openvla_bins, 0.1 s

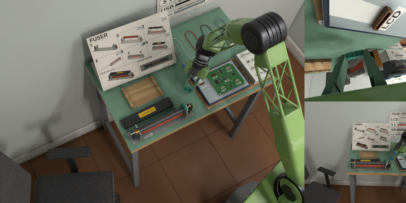R 180 -62 1878, -34 84 43, 86 46 -21, 37. Camera 1680, 2 -45 -89

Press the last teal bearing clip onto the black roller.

122 129 113 136 122 111 0
